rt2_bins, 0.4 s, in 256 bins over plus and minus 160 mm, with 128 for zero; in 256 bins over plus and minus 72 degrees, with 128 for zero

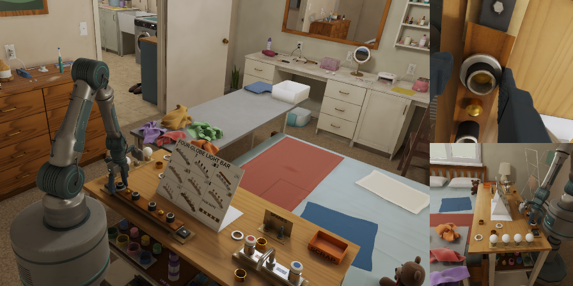R 396 116 859, 13 0 -99, 99 0 13, 64. Base. Camera -485 -1060 1863, 72 52 -46, 62 -78 7

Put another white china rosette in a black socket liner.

0 134 128 160 129 128 128 55 128 128 128
